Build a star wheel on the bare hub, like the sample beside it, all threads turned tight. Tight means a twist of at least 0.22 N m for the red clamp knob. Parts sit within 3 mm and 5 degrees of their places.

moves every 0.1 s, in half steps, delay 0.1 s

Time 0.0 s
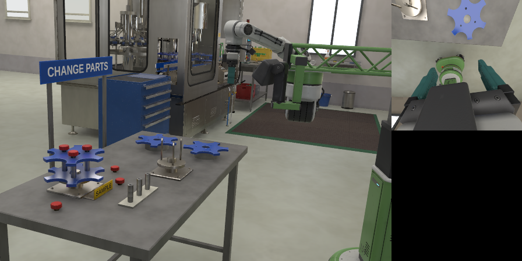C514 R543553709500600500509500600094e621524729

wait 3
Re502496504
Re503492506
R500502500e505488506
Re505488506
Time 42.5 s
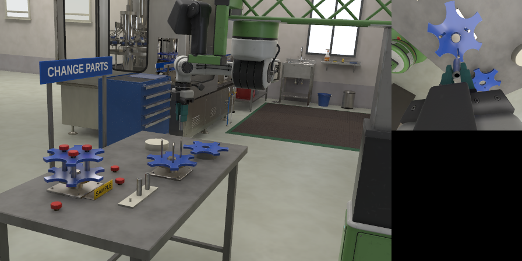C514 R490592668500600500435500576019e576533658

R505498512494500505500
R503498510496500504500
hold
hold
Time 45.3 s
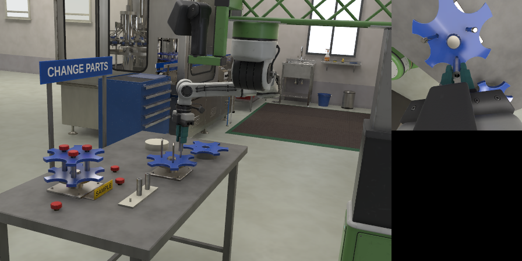C514 R491619671497600497435500576019e576550655

R502526500e498510498
R502516500e496504500
R500508502
hold
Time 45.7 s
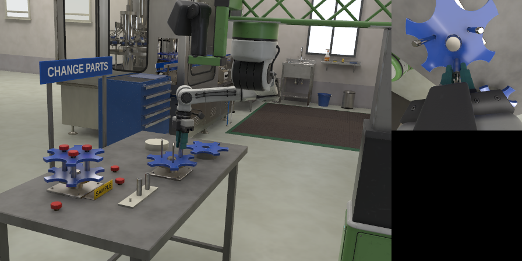C514 R491623671497600497436500576019e576551655

hold
hold
R502498500500500500521
hold
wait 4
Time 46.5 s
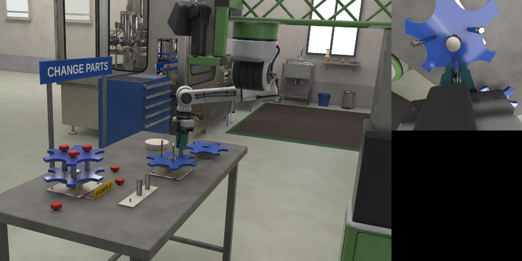C514 R491624671497600497436500576025e576552655

hold
hold
R500490500
R500472502
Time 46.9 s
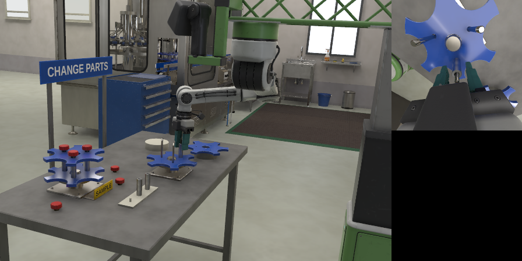C514 R491623671497600497435500576040e576551655

R502450502
R502434502
R495430484
R482436456
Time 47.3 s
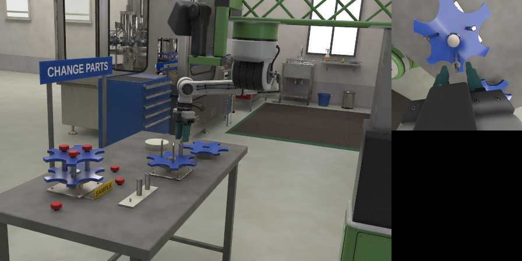C514 R491610670497600497436500577040e577545656

R467456427500500498500e477478512
R460482411e461490514
R455502404500500498500
R455512402
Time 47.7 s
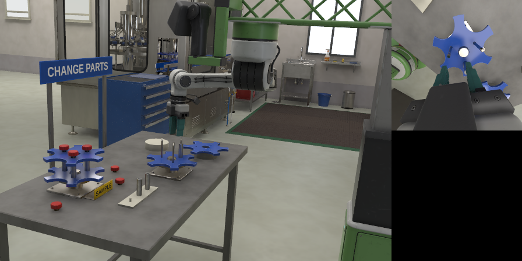C514 R484605656498600498436500577040e573542658

R455518404502500498500
R455524406
R455530406
R457534408500500500500
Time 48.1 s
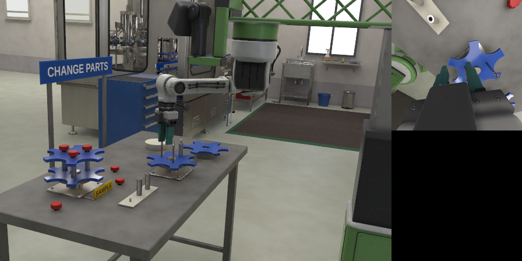C514 R474610633499600499436500577040e556549660

R458538412
R460544413502500498500e421536489
R465548423e426534485
R472548440
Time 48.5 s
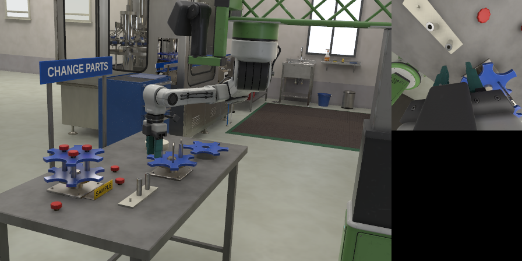C514 R466618617500600500436500577040e544556658

R482544459
R490536477
R495524490
hold
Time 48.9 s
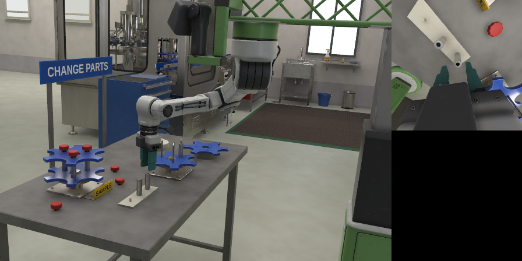C514 R463627609500600500436500577040e535563655

R500502500
hold
hold
R500522502500500500496
R500546504
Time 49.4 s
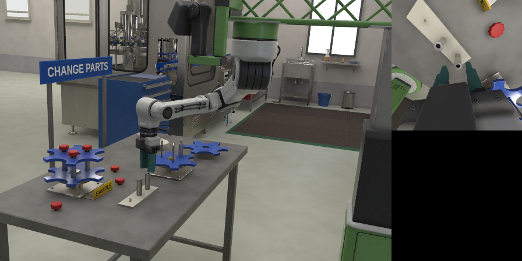C514 R462629609500600500436500577040e535564654

R500550504
R502536504
R502520502
hold
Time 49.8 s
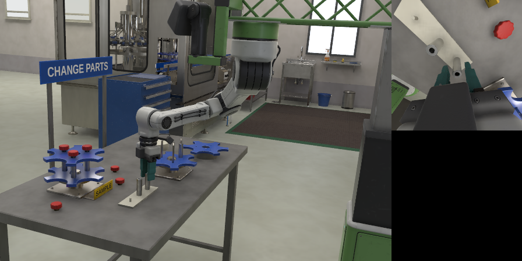C514 R463637610500600500436500577036e536568653

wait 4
R500500500500500500464
hold
hold
hold
R500498500
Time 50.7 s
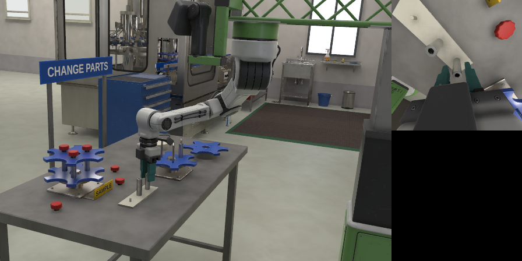C514 R463637610500600500436500577030e536568653

hold
hold
hold
R500488500
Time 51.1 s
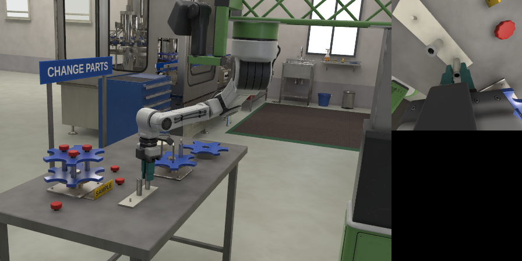C514 R463637610500600500436500577019e536568653

R500470500
R501446514
R506424540
R510412563
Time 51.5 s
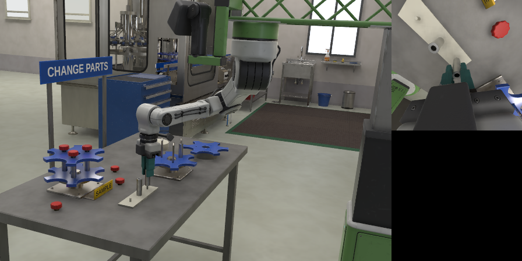C514 R463630612500600500436500577019e538562655

R511414577e537432527
R512420585e538434523
R513424591e540436518
R513428593
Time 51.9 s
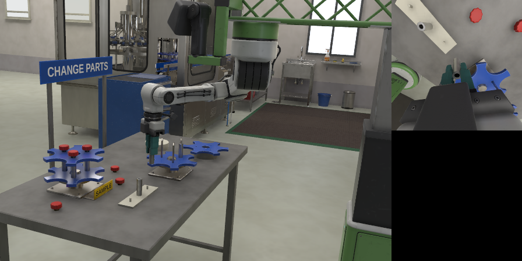C514 R465612629500600500436500577019e546549660

R513430595
R515434597
R515436599
R515446593
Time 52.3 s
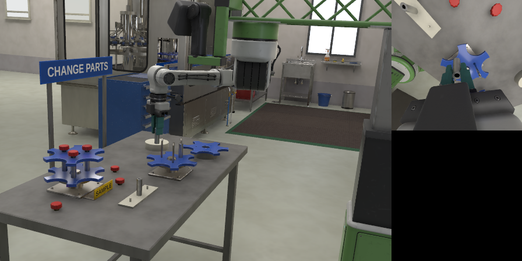C514 R468598649500600499436501577019e554539662

R512458583e516464502
R508476568
R506496548
R502506526
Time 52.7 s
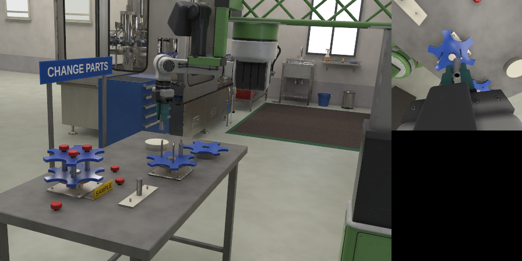C514 R470591665500600499436501577019e556534662

R501506510
hold
hold
hold
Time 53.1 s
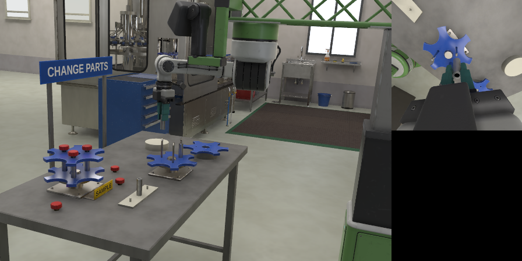C514 R470592667500600500436500577019e556535662

R500520500
R500542500
R500550500
R500542498
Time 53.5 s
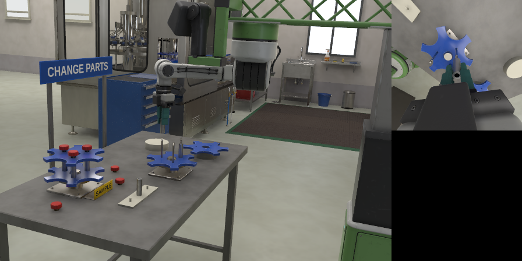C514 R470599667500600499436501577019e556539662

R500534498
R500528500
R500518500
hold
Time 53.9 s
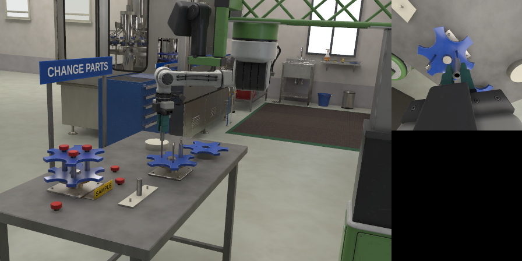C514 R470605667500600500436500577019e556543661

hold
hold
R502520500
R502544500e498518496
R500560500
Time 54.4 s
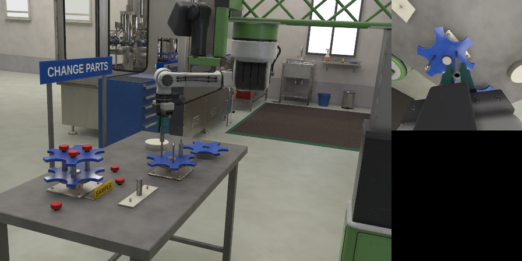C514 R470607667500600500436500577019e556544661

R500560500
R500554500
R500538500
R500526500
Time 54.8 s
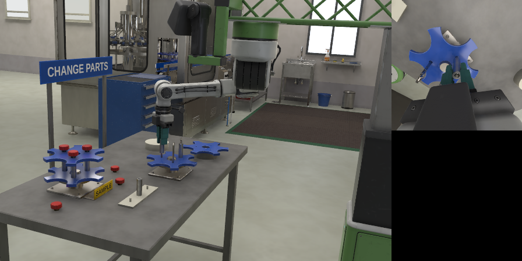C514 R470620667500600499436501577019e555551659

R500518500
hold
hold
hold
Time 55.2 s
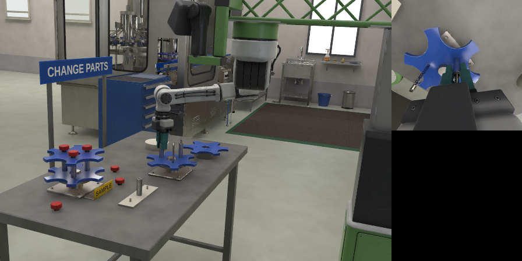C514 R470623667500600500436500577019e555553659

R500500500500500500521
hold
hold
hold
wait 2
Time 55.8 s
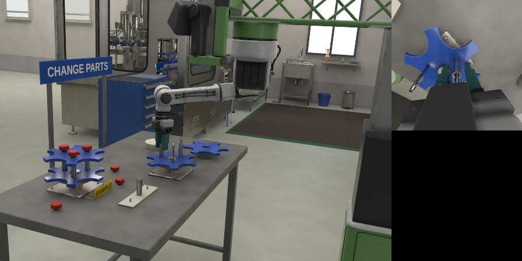C514 R470623667500600500436500577040e555553659

R502488500
R502472500
R500450500e503470508
R500434498e501458510
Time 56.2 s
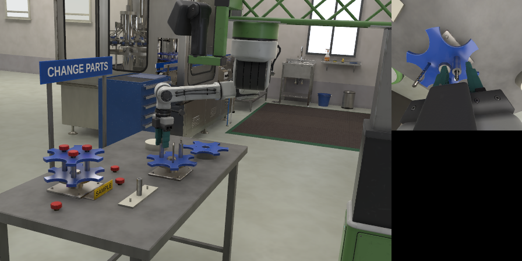C514 R470618667500600500436500577040e555550660

R496432478
R490448441
R483470409
R480490395
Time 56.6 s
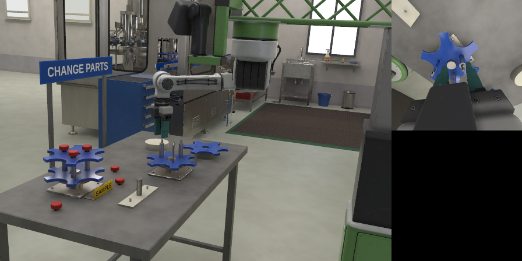C514 R469608659500600500436500577040e555545661

R480504391e464512499
R480512389e456514498
R482516391e453520496
R482520391
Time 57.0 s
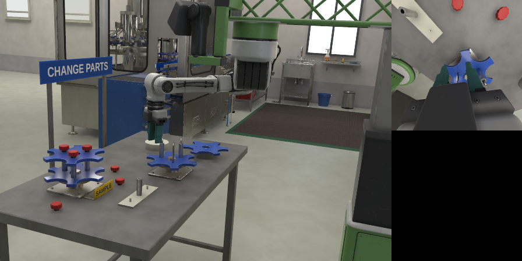C514 R464609634500600500436500577040e546548660

R480524393
R480528393
R482532397
R483538399
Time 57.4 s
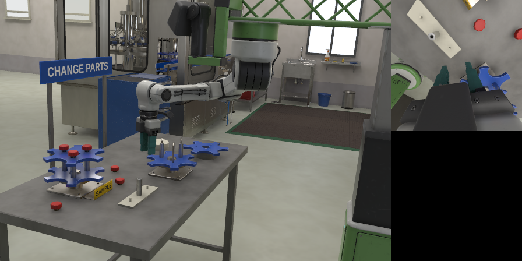C514 R460615611500600500436500577040e533556657

R484542411e439536474
R487544429
R491542451
R495538470
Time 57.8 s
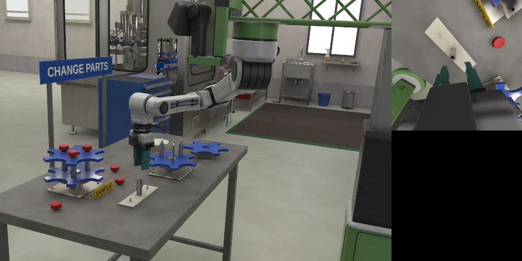C514 R458624596500600500436500577040e523564652

R497524486
R500510496
R500502500
hold
